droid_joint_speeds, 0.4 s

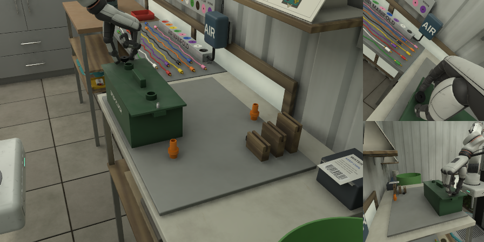R joints -45 12 104 -47 45 48, 539 391 161, 0 0 -100, 99 14 0, 18, tips 17 39 177, 26 94 178, 9 63 99, -14 59 88, -31 58 79. Torso joints 458. Base. Camera 321 -763 612, 30 80 -52, 94 -35 0

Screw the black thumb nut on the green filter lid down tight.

[0.00, 0.00, 0.00, 0.00, 0.00, 0.00, 1.00, -0.020, 0.033, -0.002, 0.023, -0.031, -0.004, 0.000, 0.000, 0.000, 0.000, 0.000, 0.000, 0.000, 0.000, 0.000, 0.000, 0.000, 0.000, 0.000]
